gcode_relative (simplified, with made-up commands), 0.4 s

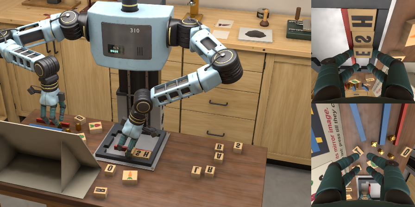R 355 -227 125, 0 0 -100, -100 9 0, 15, tips 19 -16 131, 19 16 131, -19 16 131, -19 -16 131. L 373 52 48, -2 -31 -95, 100 -8 1, 38, tips 18 27 131, 19 -27 131, -19 -16 129, -19 17 129. Base. Camera 1584 391 991, -84 -16 -51, -19 98 0

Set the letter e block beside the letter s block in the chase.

T1 G91 G1 X0.0 Y0.0 Z0.0 A0.0 B0.0 C0.0 S14.8
T2 G91 G1 X0.0 Y0.0 Z0.0 A0.0 B0.0 C0.0 S46.6
T2 M100 (thumb) 0.0 4.8 0.0
T2 M100 (index) 0.0 -2.7 0.1
T2 M100 (middle) 0.0 -10.4 1.7
T2 M100 (ring) 0.0 9.3 1.8
